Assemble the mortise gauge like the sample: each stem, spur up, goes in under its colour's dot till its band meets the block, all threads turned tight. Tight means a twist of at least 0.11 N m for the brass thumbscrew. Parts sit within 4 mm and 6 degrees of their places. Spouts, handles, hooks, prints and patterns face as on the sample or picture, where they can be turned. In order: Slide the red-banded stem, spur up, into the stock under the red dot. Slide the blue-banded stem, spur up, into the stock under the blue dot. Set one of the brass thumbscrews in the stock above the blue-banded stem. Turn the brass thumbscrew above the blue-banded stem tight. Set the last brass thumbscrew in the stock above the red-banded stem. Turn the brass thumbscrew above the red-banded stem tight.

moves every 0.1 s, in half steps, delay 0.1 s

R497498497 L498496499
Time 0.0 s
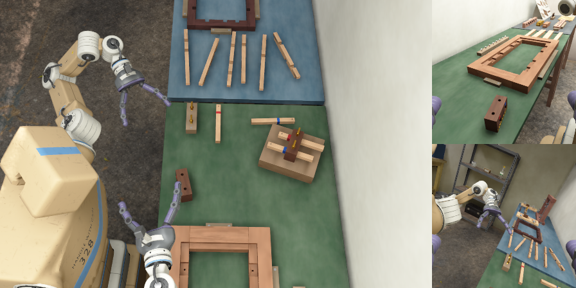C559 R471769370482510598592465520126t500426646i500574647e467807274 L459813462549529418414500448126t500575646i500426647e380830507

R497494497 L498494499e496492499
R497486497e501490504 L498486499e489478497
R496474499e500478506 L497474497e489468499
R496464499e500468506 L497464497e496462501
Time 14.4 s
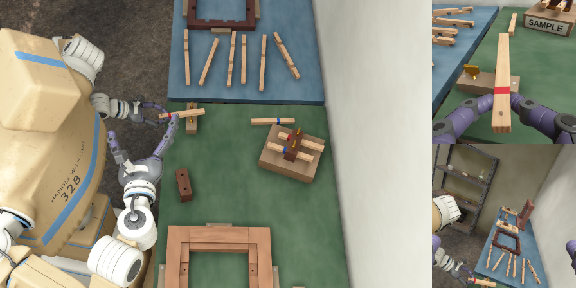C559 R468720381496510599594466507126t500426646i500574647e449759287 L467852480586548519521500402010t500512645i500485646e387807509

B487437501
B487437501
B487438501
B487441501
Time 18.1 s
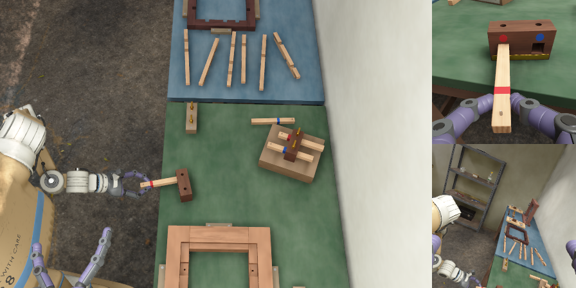C559 R442720324495510599594466508126t500426646i500574647e425759233 L457870428585548521524500403010t500512645i500485646e368813451

hold
hold
Lt500471483i500547464
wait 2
L502498499t500473485i500544469
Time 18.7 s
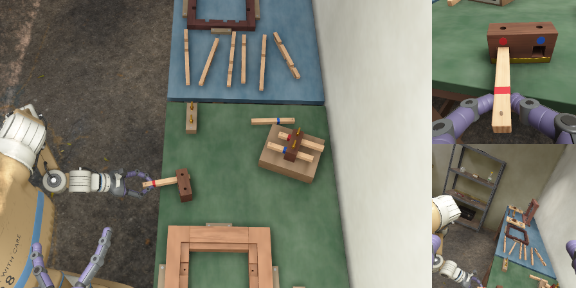C559 R442720324495510599594466508126t500426646i500574647e425759233 L458870428585548521524500403010t500512645i500485646e368813451

L507498502t500475486i500542471
L518498505t500476488i500540474
L527496506t500477488i500539475
L535496506t500478489i500538476
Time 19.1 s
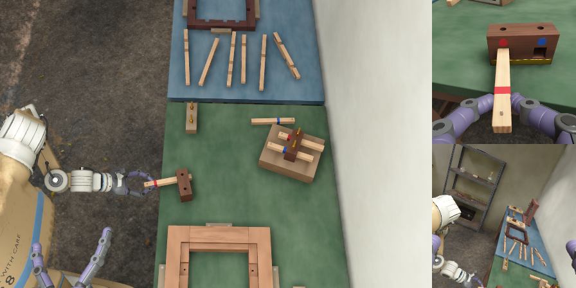C559 R442720324495510599594466508126t500426646i500574647e425759233 L461870429585548521524500403010t500512646i500485646e370814452

L538498507i500537477
L540496509t500479489
L540496509500498500500
L536498508i500536478
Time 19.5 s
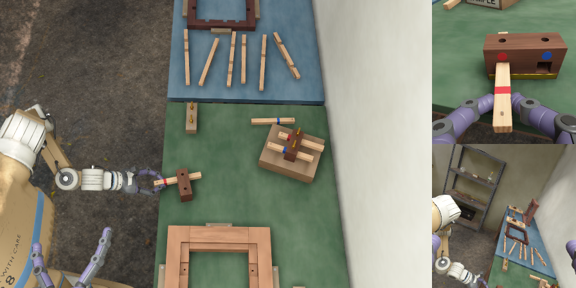C559 R442720324495510599594466508126t500426646i500574647e425759233 L470870431585548521524500403010t500512646i500486646e376815452

L531496505t500479490e528504504
L518496503
L509496502
hold
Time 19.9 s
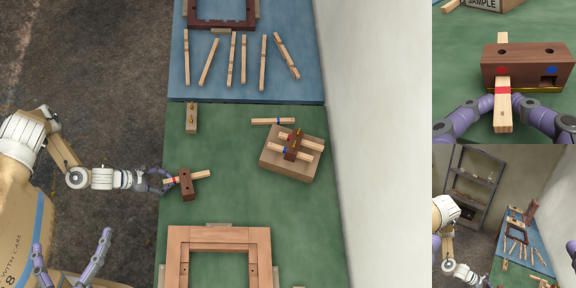C559 R442720324495510599594466508126t500426646i500574647e425759233 L475870432585548522525501403010t500513646i500486646e379816453

L500498500
hold
hold
hold
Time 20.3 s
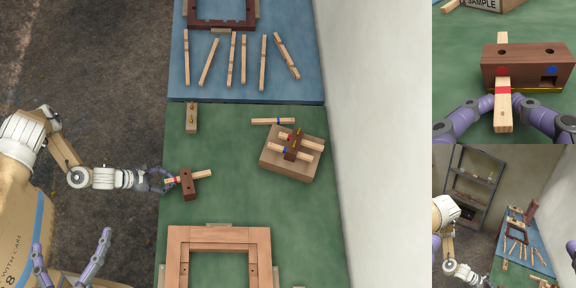C559 R442720324495510599594466508126t500426646i500574647e425759233 L476870432585548522525500403010t500513646i500486646e380816453

hold
hold
L498498499
hold
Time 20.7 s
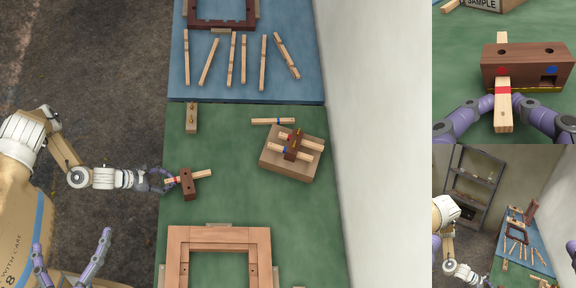C559 R442720324495510599594466508126t500426646i500574647e425759233 L476870432585548522525500403010t500513646i500486646e380816453

hold
L498498501
L499498502500502500500
L501498504
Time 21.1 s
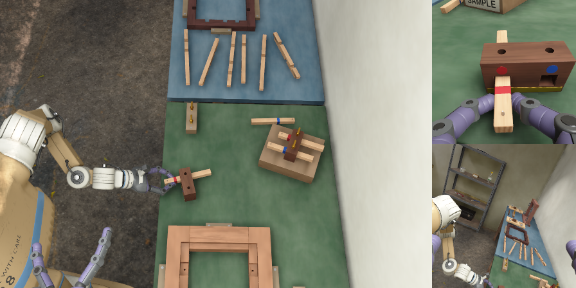C559 R442720324495510599594466508126t500426646i500574647e425759233 L476870432585548521524500403010t500513646i500486646e380816453

L505498503
L509496503
L511498503
L509498502
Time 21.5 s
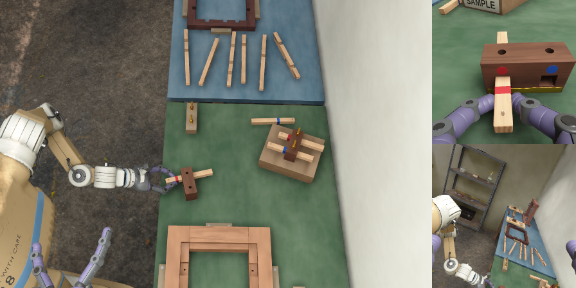C559 R442720324495510599594466508126t500426646i500574647e425759233 L478870433585548521524500403010t500513646i500486646e381815454

L504498501
hold
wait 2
L500498500
L502498501501502502500
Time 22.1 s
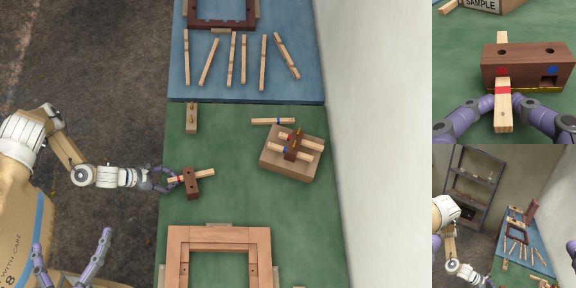C559 R442720324495510599594466508126t500426646i500574647e425759233 L479870433585548521524500403010t500513646i500486646e382815454

L505498503
L509498503
L509498503
L509496502
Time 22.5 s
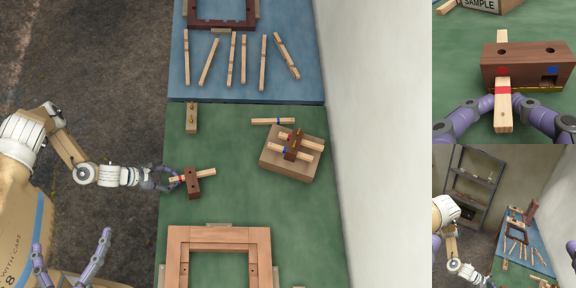C559 R442720324495510599594466508126t500426646i500574647e425759233 L481870434585549520523501403010t500513646i500486646e383815455

L504498501
hold
hold
L498498501500502500500
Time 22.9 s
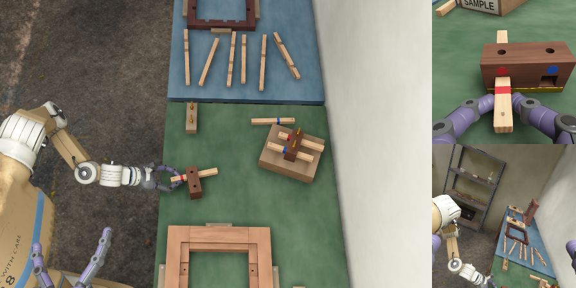C559 R442720324495510599594466508126t500426646i500574647e425759233 L481870434585549520523501403010t500513646i500486646e384815455

hold
L502498501501502502500
L505498503
L509498503
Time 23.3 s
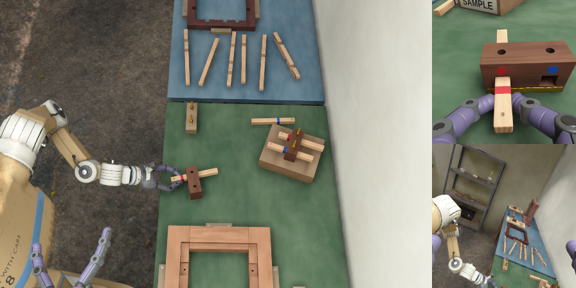C559 R442720324495510599594466508126t500426646i500574647e425759233 L482870435585549519522501402010t500513646i500486646e384814456

L509498503
L507498502
L504498501
hold
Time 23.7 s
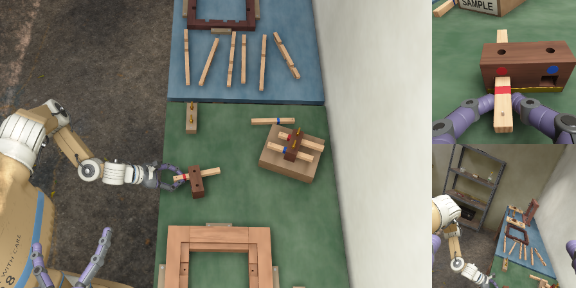C559 R442720324495510599594466508126t500426646i500574647e425759233 L484870435585549519522501402010t500513646i500486646e385814456

hold
hold
L499498498500502500500
L500498500
L502498501498502501500i500535479
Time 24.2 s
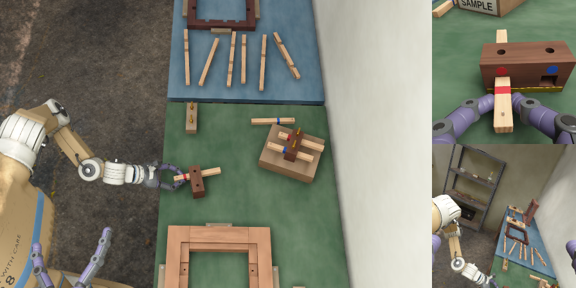C559 R442720324495510599594466508126t500426646i500574647e425759233 L484870435585549519521501402010t500513646i500486646e386813456

L505498503499502502500
L507498502
L509496502
L509498502
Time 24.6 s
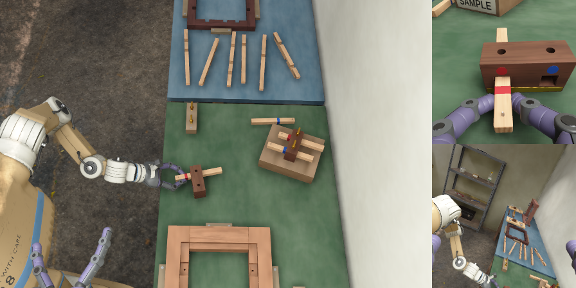C559 R442720324495510599594466508126t500426646i500574647e425759233 L485870436585550518520501402010t500513646i500486646e387813457

L504498501
L502498499
hold
hold
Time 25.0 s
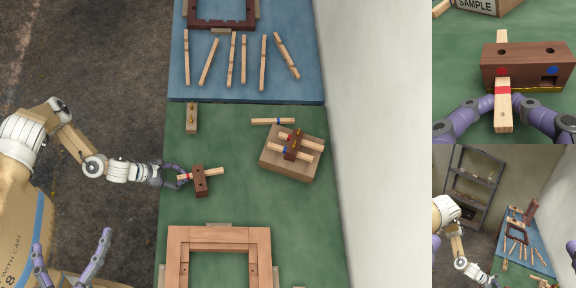C559 R442720324495510599594466508126t500426646i500574647e425759233 L487870436585550518520501402010t500513646i500486646e387813457

hold
Lt500489495i500519491
Lt500501500i500501500
Lt500502500i500498500
Lt500504500i500496500
Li500496500
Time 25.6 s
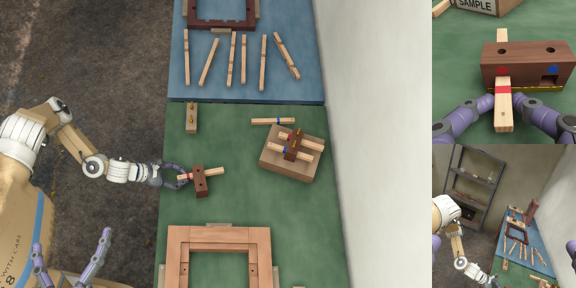C559 R442720324495510599594466508126t500426646i500574647e425759233 L487870436585550518520501402015t500516646i500484647e387813457

hold
Lt500502500i500499500
Lt500502500
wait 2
Lt500495500i500505500
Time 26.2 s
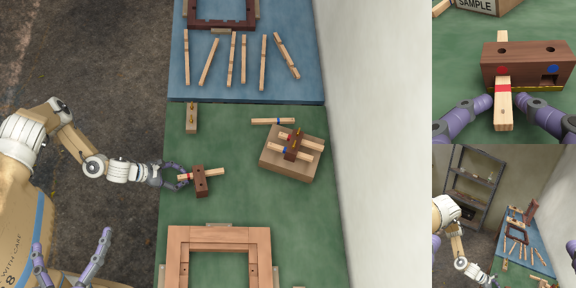C559 R442720324495510599594466508126t500426646i500574647e425759233 L487870436585550518520501402022t500520646i500481647e387813457

hold
Lt500495500i500505500
Li500502500
Lt500495498i500507497
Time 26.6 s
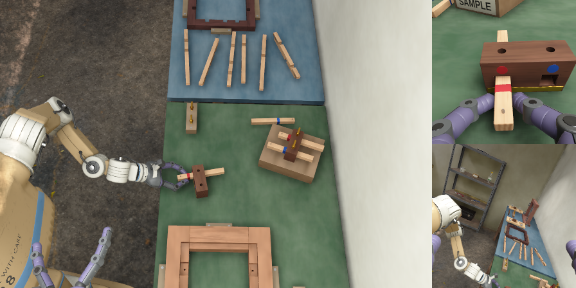C559 R442720324495510599594466508126t500426646i500574647e425759233 L487870436585550518520501402015t500515647i500484647e387813457

Lt500491496i500515494
L500496500t500487494i500520491
L502496499
L506496500
L508496500
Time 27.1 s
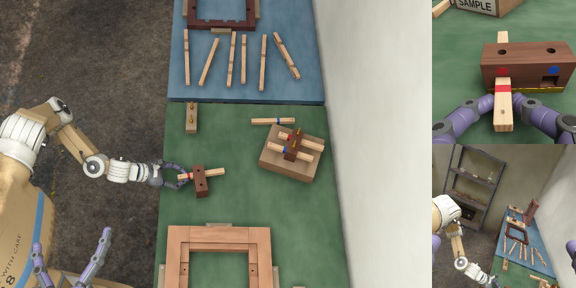C559 R442720324495510599594466508126t500426646i500574647e425759233 L487870436585550518520501402012t500514646i500485646e388813457

L506496500
L504496501
hold
hold
